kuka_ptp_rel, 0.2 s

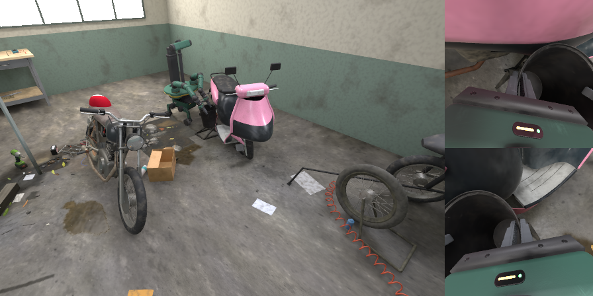R joints 14 71 -13 39 48 56 114, 756 -319 403, 47 35 -81, 47 -87 -10, 11. L joints -21 63 32 63 107 -53 102, 658 -119 405, 57 16 -81, 41 -91 11, 9. Torso joints 129. Base. Camera 2680 -2494 1786, -50 66 -56, 79 61 1

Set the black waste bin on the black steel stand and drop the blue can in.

R: PTP_REL {A1 0.31, A2 2.15, A3 -1.27, A4 -4.70, A5 -1.34, A6 3.33, A7 2.81}
R: GRIP(0.0)
L: PTP_REL {A1 -0.22, A2 0.61, A3 0.93, A4 -1.68, A5 1.33, A6 -1.41, A7 -1.72}
L: GRIP(0.0)
SET_base({forward 0.1, left 0.2, turn_left 0.06})
